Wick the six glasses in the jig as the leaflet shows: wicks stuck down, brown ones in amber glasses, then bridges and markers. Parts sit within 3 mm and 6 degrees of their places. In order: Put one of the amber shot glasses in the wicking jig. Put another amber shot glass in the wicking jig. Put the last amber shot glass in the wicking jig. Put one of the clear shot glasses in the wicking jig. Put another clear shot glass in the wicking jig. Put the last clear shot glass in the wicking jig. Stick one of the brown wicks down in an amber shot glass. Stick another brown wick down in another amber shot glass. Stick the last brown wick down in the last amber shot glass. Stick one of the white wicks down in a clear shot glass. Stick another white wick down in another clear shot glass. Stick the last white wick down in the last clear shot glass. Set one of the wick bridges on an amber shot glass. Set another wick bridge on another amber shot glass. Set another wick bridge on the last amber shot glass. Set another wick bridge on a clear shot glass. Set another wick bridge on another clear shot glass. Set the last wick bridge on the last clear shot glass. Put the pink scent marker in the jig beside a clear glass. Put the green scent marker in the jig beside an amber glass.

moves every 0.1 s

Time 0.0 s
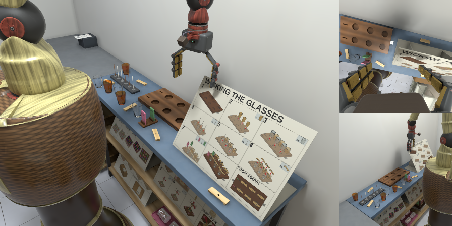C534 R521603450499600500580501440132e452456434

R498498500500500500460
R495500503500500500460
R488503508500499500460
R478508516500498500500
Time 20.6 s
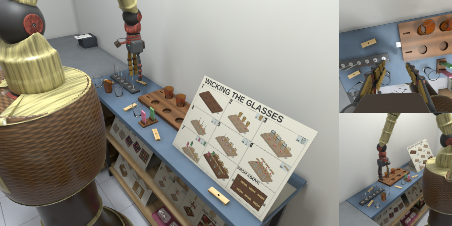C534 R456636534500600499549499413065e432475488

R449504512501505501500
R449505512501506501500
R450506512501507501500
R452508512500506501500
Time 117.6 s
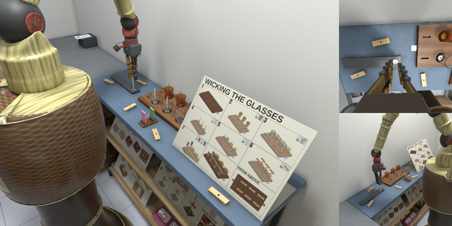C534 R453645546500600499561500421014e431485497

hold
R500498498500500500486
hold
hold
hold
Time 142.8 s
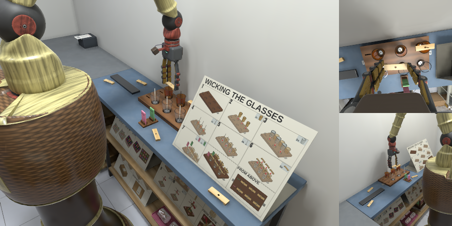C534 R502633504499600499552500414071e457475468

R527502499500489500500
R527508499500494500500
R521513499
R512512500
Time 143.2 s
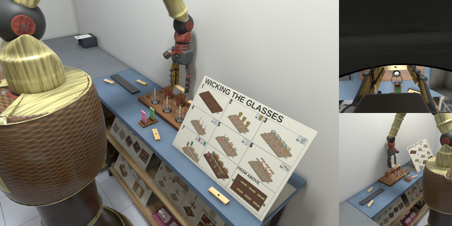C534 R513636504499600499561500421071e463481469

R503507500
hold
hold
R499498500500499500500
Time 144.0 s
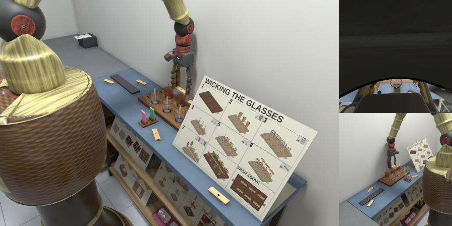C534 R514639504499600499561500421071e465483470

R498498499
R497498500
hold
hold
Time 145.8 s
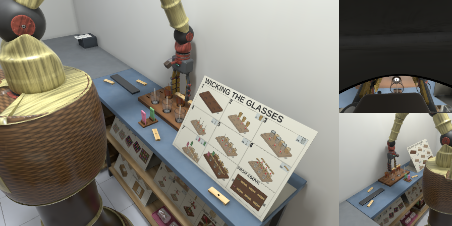C534 R513647505499600500561500421071e468488471

hold
hold
hold
hold
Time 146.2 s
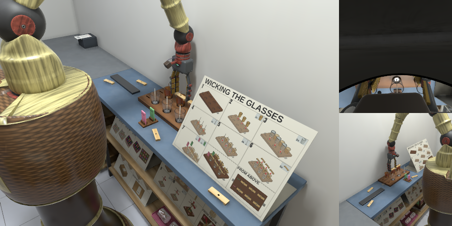C534 R513647505499600500561500421082e468488471

R499498499
hold
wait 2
R499490500
R497480501
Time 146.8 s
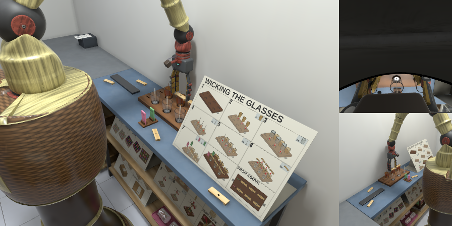C534 R513645505499600500561500421082e467488471

R490472508
R481471515500500500503
R471479525500499500500
R463489532500497500500
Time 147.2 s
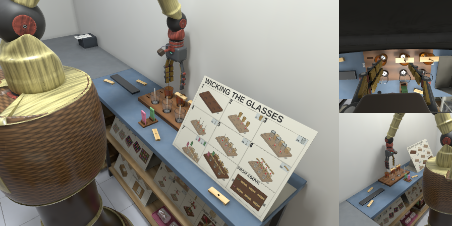C534 R504635512500600500562500422082e460480472

R458499535499496500500
R459503536500496500500
R459506535500497501500
R460508535501497501500
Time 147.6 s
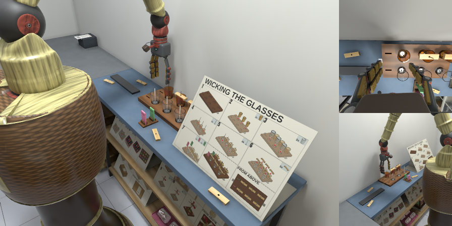C534 R487637528500600499566499425085e450480482

R461509535501496501500
R463510536501496501500
R465511538501497500500
R467513539501497500500
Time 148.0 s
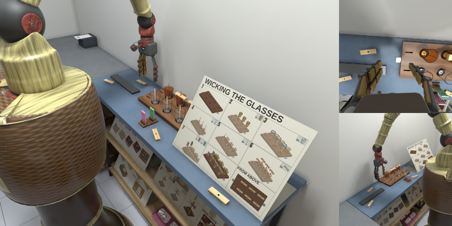C534 R472642544500600499570499428085e442484492

R472514542501497501500
R478516543501497501500
R483519543501497501500
R486522539501497501500
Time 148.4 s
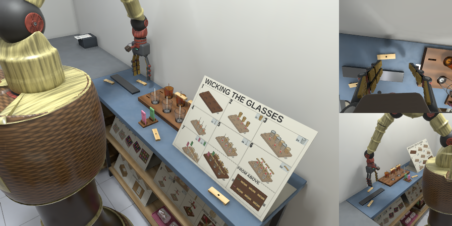C534 R462651562499600498573499432085e437495504

R491520530
R495517518
R498511508
R500506502
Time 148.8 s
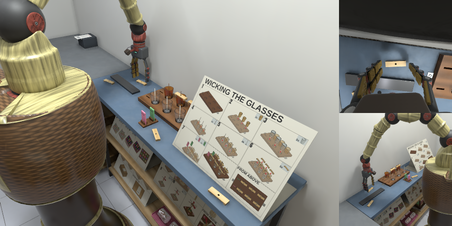C534 R460657569499600498574500432085e435504510

R500502499
hold
hold
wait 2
R501498498
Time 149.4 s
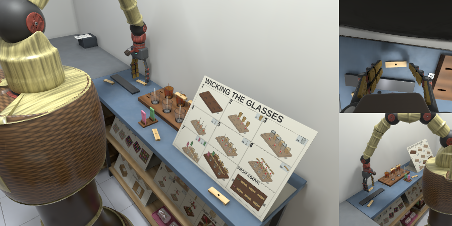C534 R460658569499600499574500432085e435505511

R502498498
R502498498
hold
hold
hold
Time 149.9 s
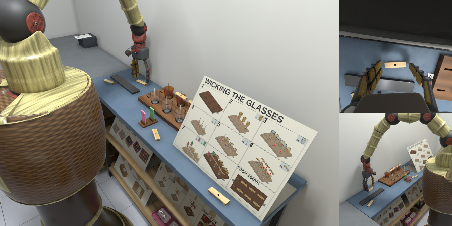C534 R460658569499600499574500432085e436505510

R500505499
R500510499
R500511498
R500506499500500499500
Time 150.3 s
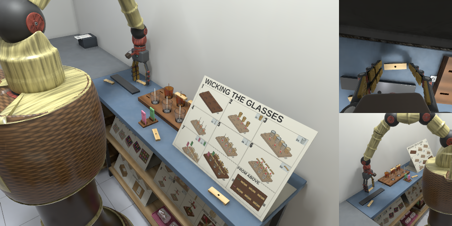C534 R460662569499600499574500432085e436508512

hold
hold
R500498498
R500498498500500500483
hold
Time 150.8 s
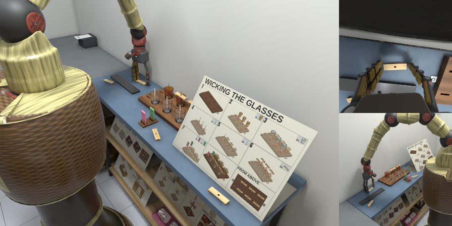C534 R460663569500600499574499432085e436508512

hold
hold
hold
hold
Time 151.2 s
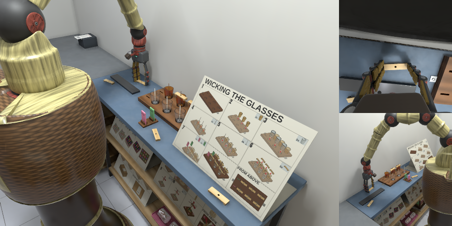C534 R460663569500600499574499432072e436508512

R501497498
R502492496500500500494
R503484491
R507477481500501500500
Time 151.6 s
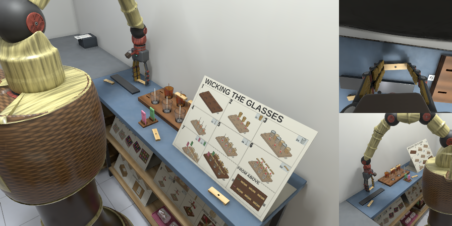C534 R461660568500600499574499432072e436505510

R512472470500503500500
R515471462500504501500
R517471459500504501500
R520473459499504500500
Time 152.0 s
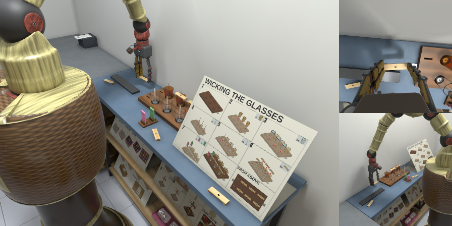C534 R467649554499600500570501429071e439492500

R523475460499503500500
R527477462499503500500
R532479463499504500500
R536482465499504500500
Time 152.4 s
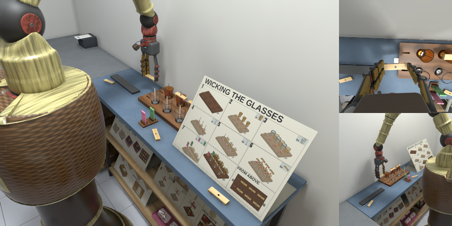C534 R476640540499600500567501426071e445483489

R539485468499504499500
R540489472499505499500
R538493475499505499500
R529501481
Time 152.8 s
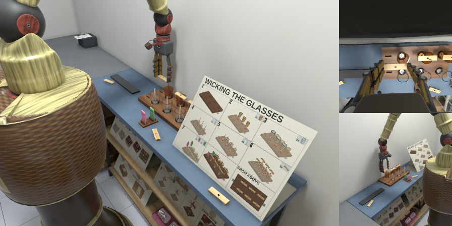C534 R494635526499600499561500421071e452480481

R519507488
R508509494500500500500
R501506497
R499502499
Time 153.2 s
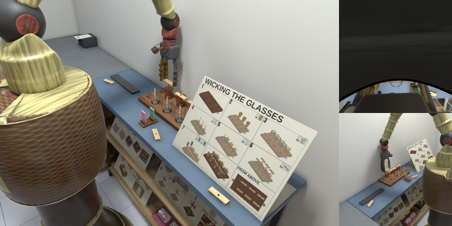C534 R499638523499600499561500421071e456483480

hold
hold
hold
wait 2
R499498500
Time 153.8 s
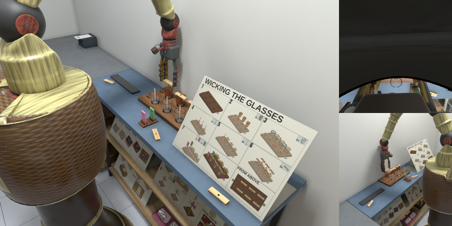C534 R499639523499600499561500421071e456483480

hold
hold
hold
R500501499
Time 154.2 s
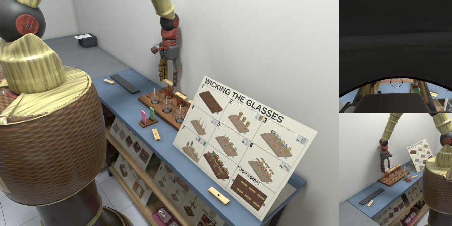C534 R499639523499600499561500421071e456483480

R499504499
R499507499
R500508499
R500511499
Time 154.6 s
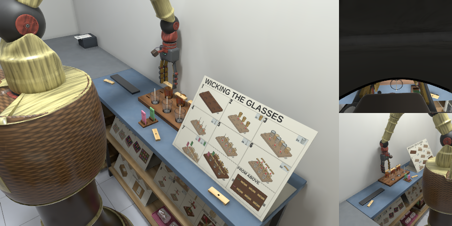C534 R499642523499600499561500421071e457485481

R499513499
R499511499
R499506499500500500510
R500501499
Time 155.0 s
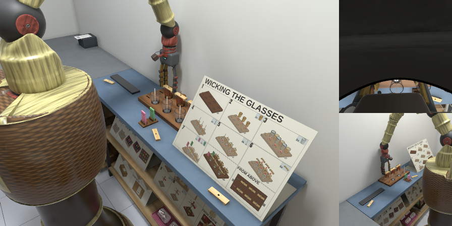C534 R499647523499600499561500421071e459489483

hold
hold
hold
hold
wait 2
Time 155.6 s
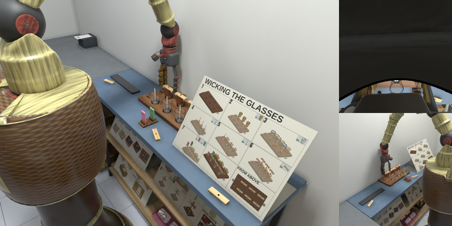C534 R499647523499600499561500421082e459489483

R499490499
R497481501
R489473506
R477473511500499500503
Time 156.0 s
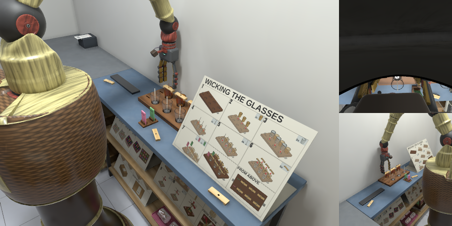C534 R499642524499600499561500421082e456484482

R465479519500497500500
R456490524500496500500
R453500526500495500500
R453505526500494500500
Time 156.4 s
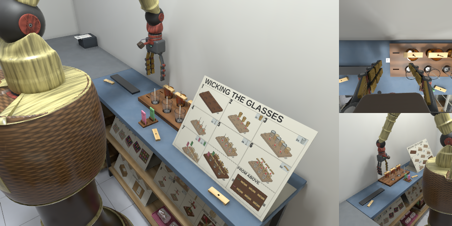C534 R481636534500600499565499424085e445480486

R453507525500494501500
R453508525500494501500
R454509525501495501500
R454509525501495501500
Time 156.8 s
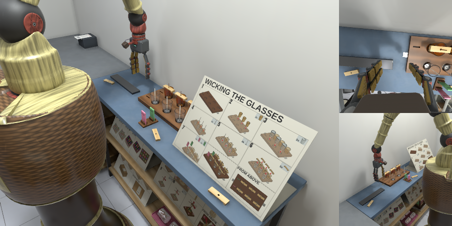C534 R463639544500600498571499429085e435482494

R454508525501495501500
R453508525501495501500
R453509525501495501500
R454509525501495501500
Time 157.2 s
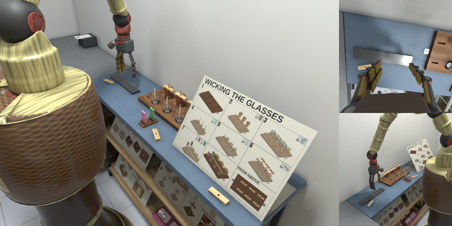C534 R441644556500600499576499435085e423486502

R455510524500494501500
R455511525501493501500
R457514523501494501500
R461517521
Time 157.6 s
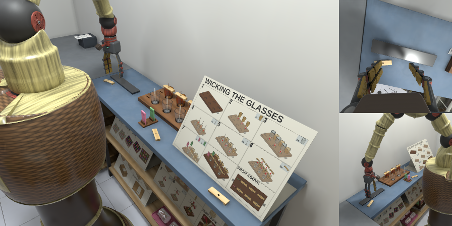C534 R424649566500600499581499442085e412492509

R471518516
R482517509
R492512503
R498506499
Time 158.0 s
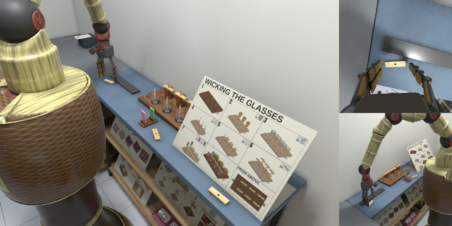C534 R413657572500600499582499443085e407500514

R500501498
hold
R500499499
hold
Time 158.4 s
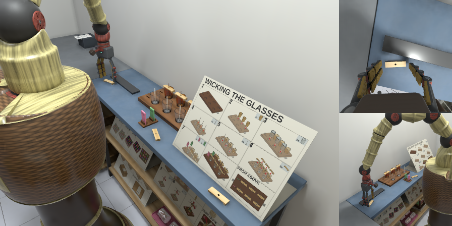C534 R413658572499600499582500443085e407500515

R501499499
R501504499500499500500
R500510498
R500510498
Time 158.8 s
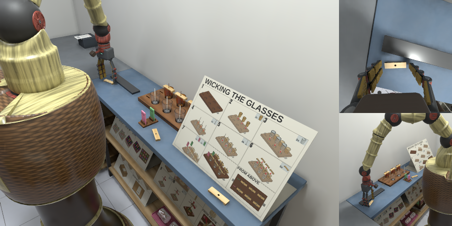C534 R413661572499600499582500443085e408502515

R500505499
R500501499
hold
hold
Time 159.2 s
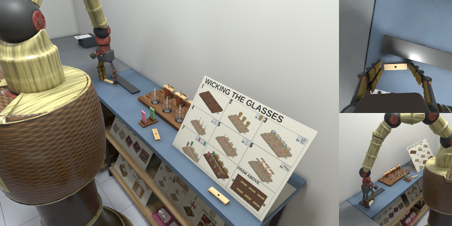C534 R413663572499600499582500443085e408504516

R500498498500500500483
hold
hold
hold
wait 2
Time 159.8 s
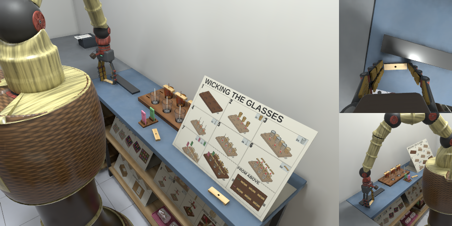C534 R413663572499600499582500443078e408504516

hold
hold
R501494499
R502485498500500500494
